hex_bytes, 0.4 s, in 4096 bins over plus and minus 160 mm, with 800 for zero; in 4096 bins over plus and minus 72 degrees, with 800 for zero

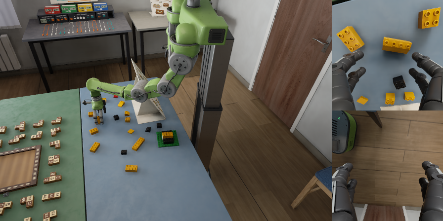R 66 954 1795, 0 100 0, -40 0 92, 126, tips 18 -74 147, 18 74 147, -18 74 147, -18 -74 147. L -401 1019 1122, 1 100 0, -7 1 100, 91, tips 18 54 147, 18 -54 147, -18 -54 147, -18 53 147. Base. Camera 1074, 2 65 76, 100 -2 0

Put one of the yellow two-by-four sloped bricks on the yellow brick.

80080080080080080000080080080080080080080080080080080080083B8A38468068038B345C800800800800800800800800800800800800800800800
